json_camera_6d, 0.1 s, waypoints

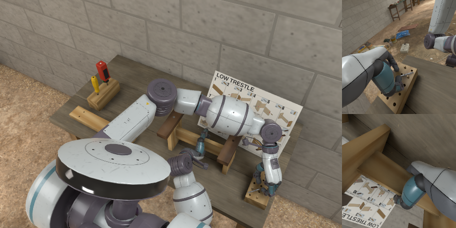R 162 96 1374, 43 -80 42, 12 51 85, 25, tips 21 29 150, 29 81 151, 6 66 151. L 374 303 1231, -14 69 71, -36 -70 61, 6, tips 24 -39 133, 27 -78 135, 9 -55 93. Base. Camera 1222, -4 -64 -77
{"right": {"position": [0.162, 0.096, 1.374], "rotation": [0.895, 0.318, -0.314, 0.117, 0.511, 0.851], "gripper": 0.025, "thumb": [0.021, 0.029, 0.150], "index": [0.029, 0.081, 0.151], "middle": [0.006, 0.066, 0.151]}, "left": {"position": [0.374, 0.303, 1.231], "rotation": [-0.920, 0.168, -0.354, -0.364, -0.701, 0.613], "gripper": 0.006, "thumb": [0.024, -0.039, 0.133], "index": [0.027, -0.078, 0.135], "middle": [0.009, -0.055, 0.093]}, "base": [0.000, 0.000, 0.000]}

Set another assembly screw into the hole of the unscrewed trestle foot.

{"right": {"position": [0.162, 0.096, 1.374], "rotation": [0.895, 0.305, -0.326, 0.131, 0.520, 0.844], "gripper": 0.009, "thumb": [0.025, 0.072, 0.136], "index": [0.029, 0.065, 0.148], "middle": [0.007, 0.059, 0.148]}, "left": {"position": [0.371, 0.308, 1.231], "rotation": [-0.938, 0.130, -0.321, -0.312, -0.721, 0.619], "gripper": 0.005, "thumb": [0.024, -0.039, 0.133], "index": [0.027, -0.078, 0.135], "middle": [0.009, -0.055, 0.093]}, "base": [0.000, 0.000, 0.000]}
